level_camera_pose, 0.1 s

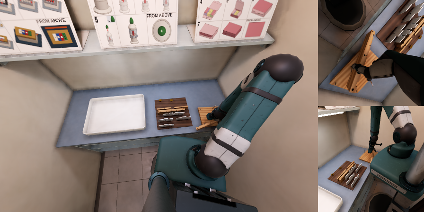R 450 799 337, 77 59 25, -64 73 23, 0, tips 64 33 115, 17 26 103, 4 56 125. Base. Camera 964, 0 88 48, 100 0 0
R613700334577559525436573523000t500500500i500500500m500500500 B500500500

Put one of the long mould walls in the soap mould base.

R603705334576556532436573523000t500499500i501500500
